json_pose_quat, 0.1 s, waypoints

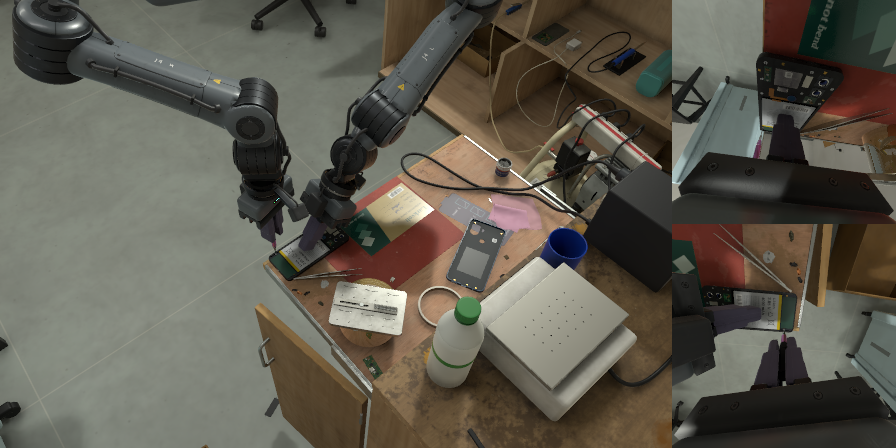R 496 3 833, 1 0 -100, 63 -77 1, 11. L 502 67 775, 24 -51 -82, 91 42 0, 0. Camera 1137 -42 1696, -58 15 -80, 27 96 -1
{"right": {"position": [0.496, 0.003, 0.833], "rotation": [0.004, 0.942, 0.337, 0.005], "gripper": 0.011}, "left": {"position": [0.502, 0.067, 0.775], "rotation": [0.251, 0.516, 0.803, -0.159], "gripper": 0.000}}

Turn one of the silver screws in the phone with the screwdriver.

{"right": {"position": [0.496, 0.003, 0.832], "rotation": [0.003, 0.938, 0.345, 0.003], "gripper": 0.000}, "left": {"position": [0.501, 0.068, 0.773], "rotation": [0.248, 0.522, 0.800, -0.161], "gripper": 0.003}}
